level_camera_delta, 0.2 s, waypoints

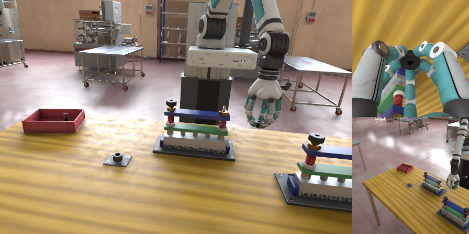R 297 302 754, 0 100 0, -49 0 -87, 28, tips 0 -21 146, 20 -6 147, 13 18 146, -14 18 146, -21 -7 146. Camera 411, 2 37 93, 100 -4 0

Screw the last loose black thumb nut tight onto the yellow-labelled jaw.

R488480498501482500486t500514493i480506489m488484490r513483489l518506490
